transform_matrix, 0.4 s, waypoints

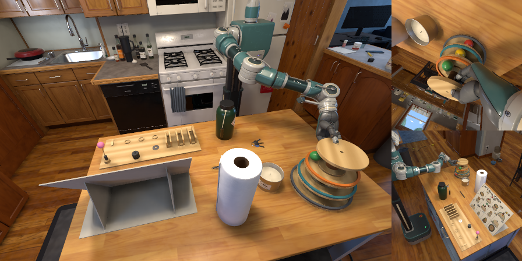R 760 41 195, 94 -33 4, 3 -2 -100, 7, tips 15 34 124, 23 56 125, 6 56 125, -10 43 56, -22 41 51. Base. Camera 1122 -534 667, -76 14 -64, 21 98 -4
matrix: -0.328 0.035 0.944 0.760 -0.945 -0.023 -0.327 0.041 0.010 -0.999 0.041 0.195; gripper: 0.007; thumb: 0.015 0.034 0.124; index: 0.023 0.056 0.125; middle: 0.006 0.056 0.125; ring: -0.010 0.043 0.056; little: -0.022 0.041 0.051
base: 0.000 0.000 0.000

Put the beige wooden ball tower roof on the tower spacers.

matrix: -0.327 0.036 0.944 0.759 -0.945 -0.023 -0.326 0.041 0.010 -0.999 0.042 0.189; gripper: 0.000; thumb: 0.015 0.049 0.119; index: 0.023 0.049 0.123; middle: 0.006 0.050 0.122; ring: -0.010 0.044 0.055; little: -0.021 0.041 0.051
